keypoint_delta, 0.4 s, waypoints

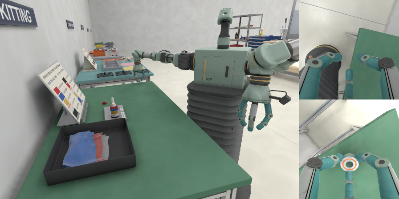R -124 445 1651, 0 100 1, 66 1 -75, 34, tips 0 -23 146, 21 12 146, -24 14 146. L 350 341 571, -9 99 -14, -55 -17 -82, 38, tips 0 27 146, 23 -13 146, -23 -13 146. Base. Camera 481, -2 37 93, 100 5 0

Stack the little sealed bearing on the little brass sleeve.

R500495500510501488490501511t500510496i486493494m514492494 L500500500502501504497499496t500501500i500500500m500500500
